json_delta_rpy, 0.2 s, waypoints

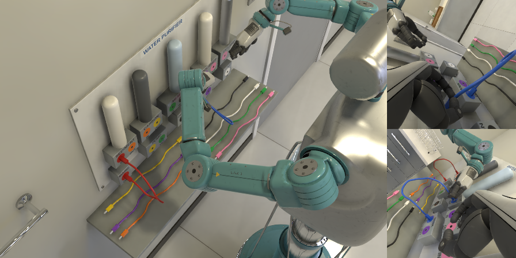R 497 -186 1179, 28 17 -94, 10 97 21, 7, tips 18 31 106, 18 63 108, 6 44 74. L 523 0 1133, 33 0 -95, 0 100 0, 0, tips 19 -36 107, 19 -50 108, 7 -45 62. Base. Camera -47 781 2273, 35 -47 -81, -80 -61 0

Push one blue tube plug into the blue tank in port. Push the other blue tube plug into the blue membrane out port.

{"right": {"position": {"x": 1.5, "y": -0.1, "z": -0.7}, "rotation": {"roll": 0.0, "pitch": 0.1, "yaw": 0.0}, "thumb": {"thumb_x": 0.0, "thumb_y": 0.1, "thumb_z": 0.0}, "index": {"index_x": -0.1, "index_y": -0.4, "index_z": -0.1}, "middle": {"middle_x": -0.1, "middle_y": 0.1, "middle_z": 0.2}}, "left": {"position": {"x": 13.0, "y": 1.5, "z": 0.7}, "rotation": {"roll": -0.1, "pitch": -0.8, "yaw": 1.3}, "thumb": {"thumb_x": 1.0, "thumb_y": -15.9, "thumb_z": -8.9}, "index": {"index_x": 3.2, "index_y": 13.3, "index_z": -9.4}, "middle": {"middle_x": 0.0, "middle_y": 0.0, "middle_z": -0.1}}, "base": {"forward": 0.1, "left": 0.0, "turn_left": 0.0}}
